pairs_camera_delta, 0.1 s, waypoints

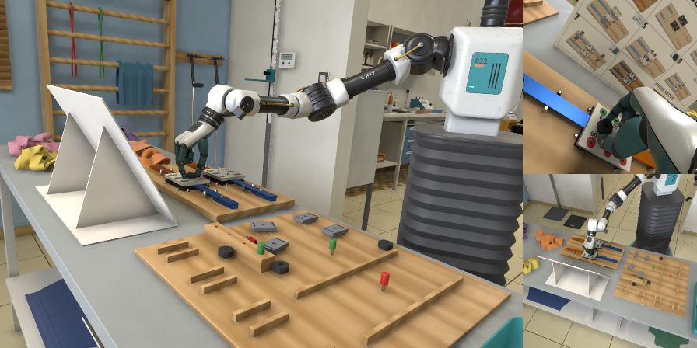R -186 -3 1021, -7 97 24, -77 10 -63, 12, tips 15 29 124, 15 68 126, 6 45 69, -10 42 62, -22 40 56. Base. Camera 315, 7 -97 -24

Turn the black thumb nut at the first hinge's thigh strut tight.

position x=+1 y=+0 z=-1 rotation rx=+0.0 ry=-0.5 rz=-0.1 grip=+4 thumb thumb_x=+2 thumb_y=-3 thumb_z=+0 index index_x=+0 index_y=+2 index_z=+0 middle middle_x=+0 middle_y=+0 middle_z=-1 ring ring_x=+0 ring_y=+0 ring_z=-1 little little_x=+1 little_y=+0 little_z=-1 | base forward=+0 left=+0 turn_left=+0.0
